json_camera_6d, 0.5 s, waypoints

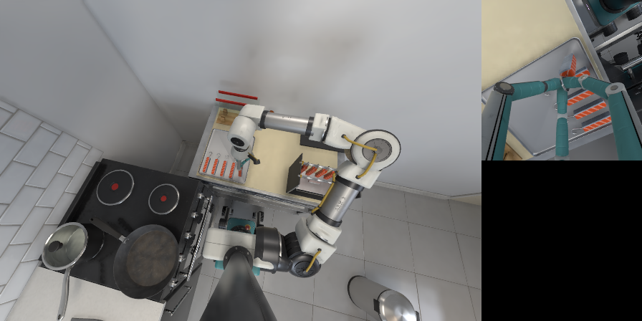R 2 16 790, 0 36 93, -96 28 -11, 0, tips 0 -4 200, 4 1 200, -5 4 200. Camera 912, 0 -36 -93
{"arm": {"position": [0.002, 0.016, 0.790], "rotation": [0.296, 0.890, -0.346, -0.955, 0.276, -0.106], "gripper": 0.000, "thumb": [0.000, -0.004, 0.200], "index": [0.004, 0.001, 0.200], "middle": [-0.005, 0.004, 0.200]}}

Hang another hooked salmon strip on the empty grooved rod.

{"arm": {"position": [0.002, 0.004, 0.756], "rotation": [0.288, 0.895, -0.340, -0.958, 0.269, -0.102], "gripper": 0.000, "thumb": [0.000, 0.000, 0.198], "index": [-0.003, -0.001, 0.197], "middle": [0.002, -0.001, 0.197]}}
